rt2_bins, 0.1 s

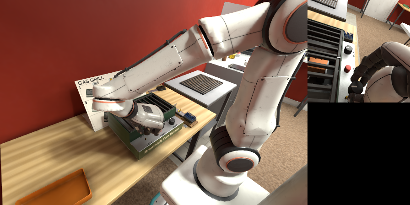R 369 96 942, 16 -12 -98, -35 -94 6, 24, tips 22 43 177, 34 88 178, 8 89 177, -14 61 79, -31 59 72. Base. Camera 37 399 1401, 58 -58 -57, -67 -74 7

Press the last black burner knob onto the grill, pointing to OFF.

0 128 128 121 128 128 128 237 128 128 128 128 128 128 128 128 128 128 128 128 128 128 128 128 128 128
